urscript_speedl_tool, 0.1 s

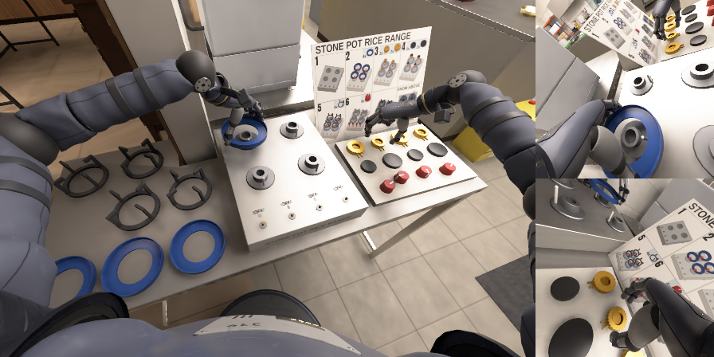R 366 473 503, 0 100 0, -85 0 53, 60, tips 15 10 124, 24 85 126, 6 85 125, -10 40 66, -21 39 60. L -65 408 460, -2 100 -6, -60 -6 -80, 96, tips 15 24 117, 22 -116 119, 5 -116 120, -12 -110 120, -28 -105 102. Base. Camera 526, 0 82 58, 100 0 0

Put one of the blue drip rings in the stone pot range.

speedl(in_tool([0.000, 0.000, 0.000, 0.00, 0.00, 0.00]), a=5) # right
rq_move(96) # right
set_thumb([0.000, 0.000, 0.000]) # right
set_index([0.000, 0.000, 0.000]) # right
set_middle([0.000, 0.000, 0.000]) # right
set_ring([0.000, 0.000, 0.000]) # right
set_little([0.000, 0.000, 0.000]) # right
speedl(in_tool([-0.004, 0.002, 0.074, 0.00, 0.00, 0.00]), a=5) # left
rq_move(0) # left
set_thumb([0.000, 0.000, 0.000]) # left
set_index([0.000, 0.000, 0.000]) # left
set_middle([0.000, 0.000, 0.000]) # left
set_ring([0.000, 0.000, 0.000]) # left
set_little([0.000, 0.000, 0.000]) # left
set_base([0.000, 0.000, 0.00])
